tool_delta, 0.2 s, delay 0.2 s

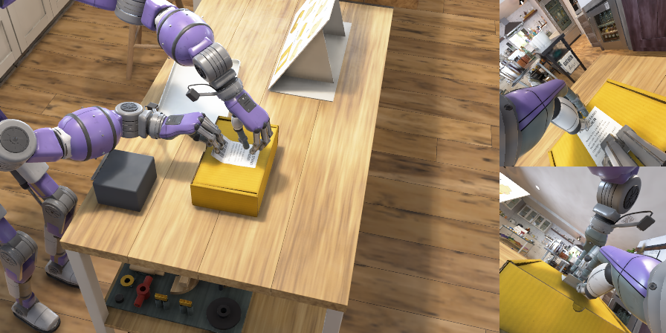R -67 990 1019, 75 64 -17, 63 -77 -14, 0, tips 15 41 124, 21 52 125, 4 53 125, -12 51 121. L 10 978 998, 4 100 0, -82 3 57, 5, tips 15 -37 124, 21 -57 125, 4 -57 125, -13 -57 122. Base. Camera 1088, 1 72 69, 100 -1 0

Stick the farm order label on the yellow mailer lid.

R500500500500500500500t499508497i499493497m500497499r500500500 L506510528500500500501t500499500i500500500m500500500r500500500 B500500500
